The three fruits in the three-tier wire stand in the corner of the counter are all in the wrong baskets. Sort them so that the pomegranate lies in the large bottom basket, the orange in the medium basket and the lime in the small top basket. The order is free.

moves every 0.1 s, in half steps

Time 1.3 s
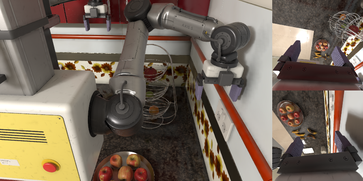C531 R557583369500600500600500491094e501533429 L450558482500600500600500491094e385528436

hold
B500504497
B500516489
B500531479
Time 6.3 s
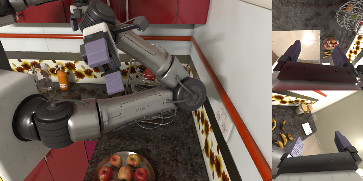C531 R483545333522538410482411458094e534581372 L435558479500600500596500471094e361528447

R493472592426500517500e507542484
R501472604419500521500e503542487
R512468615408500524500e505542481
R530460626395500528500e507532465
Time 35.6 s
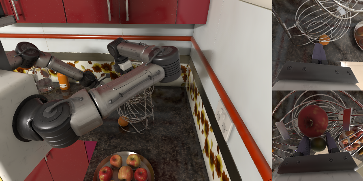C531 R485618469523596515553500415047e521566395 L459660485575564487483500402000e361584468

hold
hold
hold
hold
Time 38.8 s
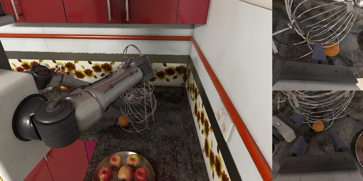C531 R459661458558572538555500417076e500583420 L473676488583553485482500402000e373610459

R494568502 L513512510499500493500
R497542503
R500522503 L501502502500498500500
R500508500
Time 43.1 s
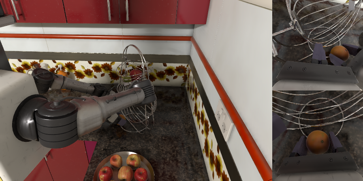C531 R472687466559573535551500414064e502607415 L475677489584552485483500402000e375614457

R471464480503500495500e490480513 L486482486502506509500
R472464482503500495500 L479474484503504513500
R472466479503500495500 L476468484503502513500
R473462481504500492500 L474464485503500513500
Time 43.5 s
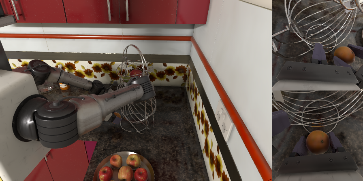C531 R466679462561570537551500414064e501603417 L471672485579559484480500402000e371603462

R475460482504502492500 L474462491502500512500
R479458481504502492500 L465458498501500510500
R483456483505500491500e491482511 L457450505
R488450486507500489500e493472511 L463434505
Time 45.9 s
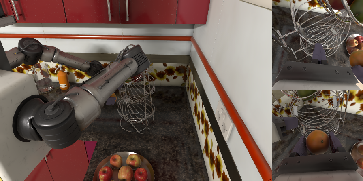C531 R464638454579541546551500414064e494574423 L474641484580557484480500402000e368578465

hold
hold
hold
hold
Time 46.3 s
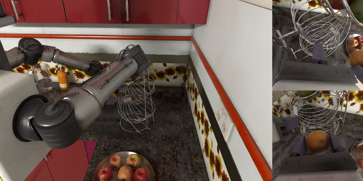C531 R464638454579541546551500414064e494574423 L474641484580557484480500402000e368578465

R513494510503500497500
R529486520503500495500
R548478533505500491500
R560474538507500486500e519470482
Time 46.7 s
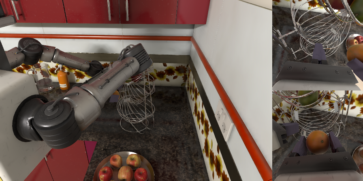C531 R469636458580537547551500414064e497571421 L473641484580557484480500402000e368578465

R567480540508500488500e520474481
R565490540505500491500e517484483
R558506535503500495500
R551520530502500499500
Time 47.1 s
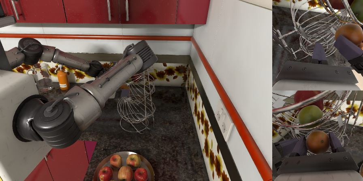C531 R483634466583529548550500414064e501568417 L474641484580557484480500402000e368578465

R546528524500500503500
R540532524497500505500e523526486
R536530522495500507500e533534480
R534530519495500509500e533540477
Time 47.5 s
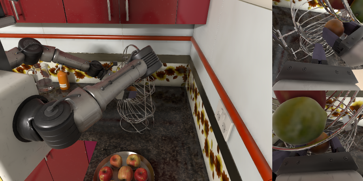C531 R491640471582533547550500413064e506573414 L473641484580557484480500402000e368578465

R530524517495500509500e532536476
R526522515495500509500
R522514513495500509500
R522514513495498507500e516514484
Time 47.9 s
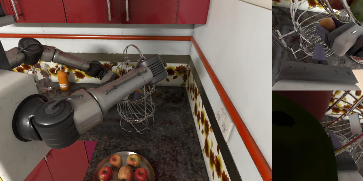C531 R497645474579540546550500413064e511579410 L474641484580557484480500402000e368578465

R519514510497498505500e518522485
R515512506497500505500e514522486
R507504505
hold
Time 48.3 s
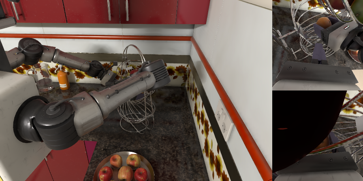C531 R500647476578544545550500414064e514583407 L474641484580557484480500402000e368579465

R500496500
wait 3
R500500500500500500514
hold
hold
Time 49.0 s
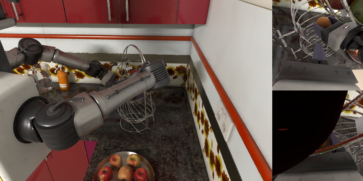C531 R500647476578544545550500414064e514582407 L474641484580557484480500402000e368578465

hold
hold
hold
hold
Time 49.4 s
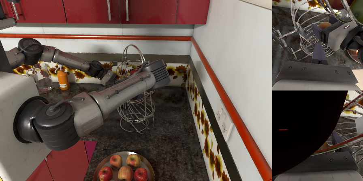C531 R500647476578544545550500414078e514582407 L474641484580557484480500402000e368578465

hold
R493496495502500499500
R484490490503500495500
R473482486505500491500
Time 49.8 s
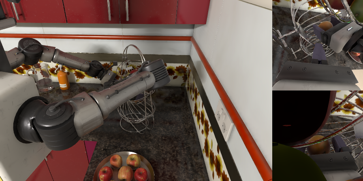C531 R498646475579541546550500414078e513582408 L474641484580557484480500402000e368578465

R467476483507500489500
R462472480507500486500
R460468476507500486500
R455464475507500489500e479480518
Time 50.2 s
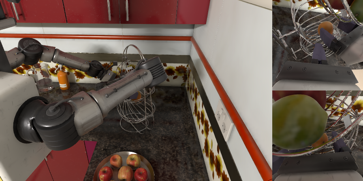C531 R490639470582532548550500414078e511581410 L473641484580557484480500402000e368578465

R453462472505500493500e482480515
R445466468e480490517
R438476463498500501500e475490521
R429484458495500507500e462472529 L496494498501500502500
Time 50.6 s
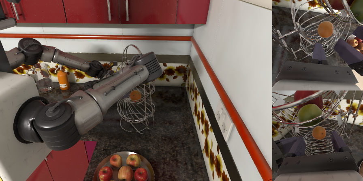C531 R478633463582531548551500414078e506577414 L474641484580557484480500402000e368578465

R423478455492500515500e458456527 L491484495502500506500
R435460463485502523504e468432511 L484472493503500510500
R460438476480502529500e492412484 L479466494502502512500
R482420491481500534500e511396457 L469460497501502510500
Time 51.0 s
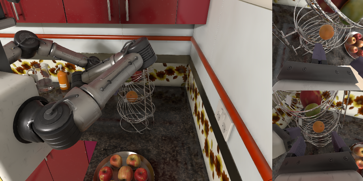C531 R467623456575549544551499414078e500564416 L470635483576563484479500402000e367570464

R495416497480500535500e525412443 L455458506
R500416500480500535500e537440438 L452486509500500503500
R503418503480500535500e539462441 L465540508
R517426512481500534500e539476444 L481584503501500502500
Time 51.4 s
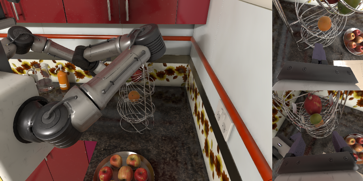C531 R467606457560572535551500414082e507550404 L462637484575564484479500402000e361565465

R533438524481500534500 L490602503
R544452531482502531500 L493596504
R545468532486500524500 L493582504
R539480528490500516500 L494562502
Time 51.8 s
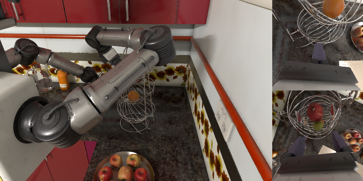C531 R475597463543586526551500414082e514550395 L460655485575565485480500402000e361580467

R525490518493500511500 L496540501
R512494511 L498520501
L500508500
hold
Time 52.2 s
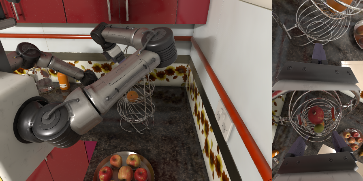C531 R478596465540588524551500414082e515551394 L460659485575565485480500402000e361585468

hold
hold
hold
hold
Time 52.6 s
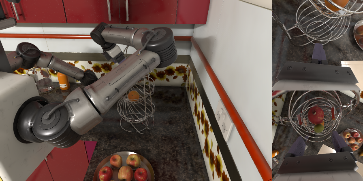C531 R478596465541588524551500414082e515551394 L460659485575565485480500402000e361585468

hold
hold
hold
hold
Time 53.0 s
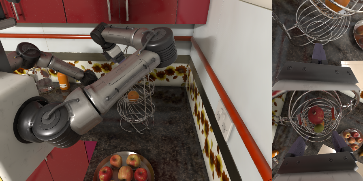C531 R478596465541588524551500414082e515551394 L460659485575565485480500402000e361585468

hold
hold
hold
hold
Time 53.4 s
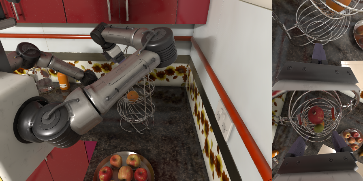C531 R478596465541588524551500414082e515551394 L460659485575565485480500402000e361585468

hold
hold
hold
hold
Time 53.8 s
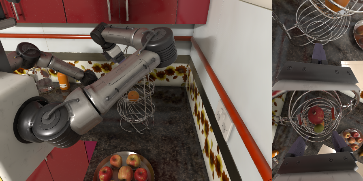C531 R478596465541588524551500414082e515551394 L460659485575565485480500402000e361585468

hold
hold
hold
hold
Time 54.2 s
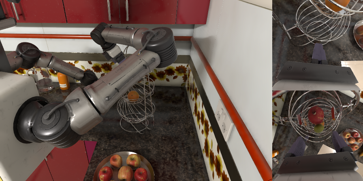C531 R478596465541588524551500414082e515551394 L460659485575565485480500402000e361585468

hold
R514510507502500499503e504498502
R526520515502500496500
R540532524502500493500
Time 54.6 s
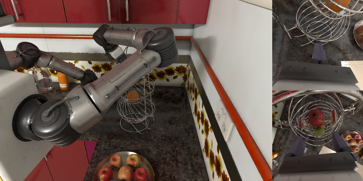C531 R481598467542587525551500414082e516551395 L460659485575565485480501402000e362584468

R549540527504500492500 L500502500498500501500
R554542530506500492500
R551540530506500492500
R540536524503500495500
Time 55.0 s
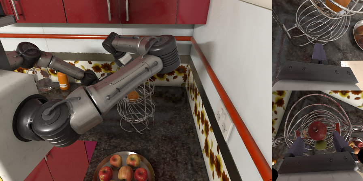C531 R492607473547584527550500414085e518557395 L460659485575565484480500402000e362584467

R530530517502500496500
R522528513
R519528510
R516528510
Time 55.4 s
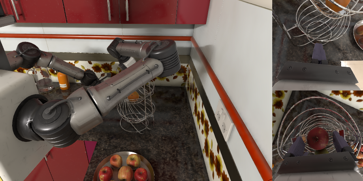C531 R497613475548583528550500414085e519560396 L460659485574565484480500402000e362584467

R515526508e501508502
R512522508
R509516505
R505510503
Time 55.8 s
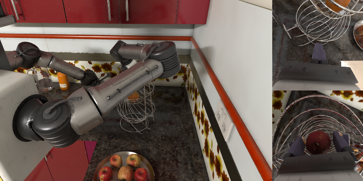C531 R499617477548583528550500414085e519562396 L460659485575565484480500402000e362584467

R503508500
hold
hold
R502506499500500500497
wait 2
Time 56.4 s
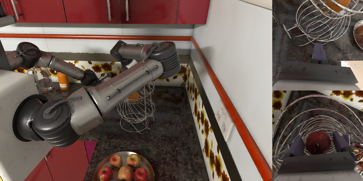C531 R499617477549583528550499413082e519562396 L460659485575565484480500402000e362584467

hold
R500504500500500500497
hold
R498498501500500500497 L500500500
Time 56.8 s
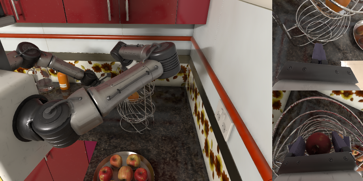C531 R499618477549583527550499413076e519563396 L460659485575565484480500402000e362584467

hold
R500500500500500500497
hold
R500500500500500500497
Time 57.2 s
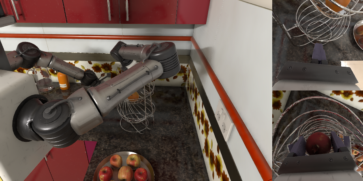C531 R499618477548583527550499413070e519563397 L460659485575565484480500402000e362584467

hold
R500500500500500500497
hold
R499496498
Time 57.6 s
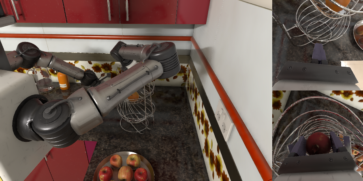C531 R499618477548583527550499413069e519563397 L460659485575565484480500402000e362584467

R497484497
R495468497
R491454495502500499500
R485446492
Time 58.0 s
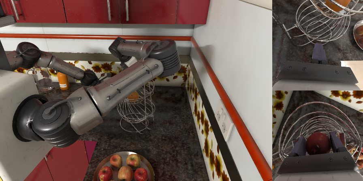C531 R498611476549583528550500414069e519560396 L460659485575565484480500402000e362584467

R474440485503500497500e492464494
R461438478505500493500e488458495
R447436471507500489500e483458498
R441438466507500486500e478458502 L502502499
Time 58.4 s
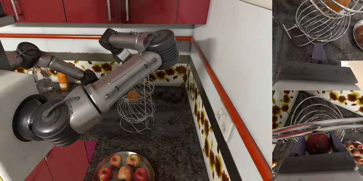C531 R489598471553579531550500414069e517553394 L460659485575565484480500402000e362584467

R431452461509500482500e474460509 L510508497
R423470455512500480500e466464518 L520518496
R415492451513500478500e456466529 L530528493
R416512453514500476500e438454538 L535530495
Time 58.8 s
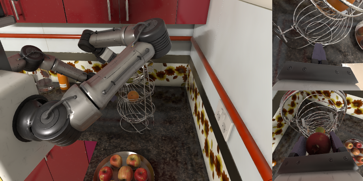C531 R472593461564567538550500414069e510545398 L464664484574565484480500402000e366588466

R427540459515500474500e427462550 L530532498500500497500
R443564467515500474500e417472559 L521530503499500493500
R466586479512500477500e426504564 L515530506498500491500
R484596490510500481500e444538565 L514526507498500491500
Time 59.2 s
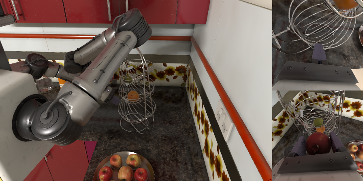C531 R462607456575550544551500414069e494539410 L469670485577561483479500402000e370597463

R496606495507500486500e465564561 L514520507499500493500
R498608494e477574553 L509514505501498494500
R498612494500500500500
R499614496498500504500 L501504502
